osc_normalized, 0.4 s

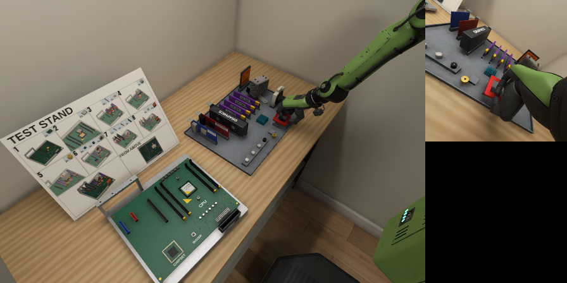R 495 -354 31, 1 1 -100, 100 1 1, 0, tips 18 34 107, 19 54 108, 6 45 63, -10 43 56. Base. Camera 292 343 730, 40 -48 -78, -77 -64 0

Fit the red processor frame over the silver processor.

[-0.001, -0.003, 0.193, 0.019, -0.207, 0.028, 1.00, 0.000, 0.000, 0.000, 0.000, 0.000, 0.000, 0.000, 0.000, 0.000, 0.000, 0.000, 0.000, 0.000, 0.000, 0.000]
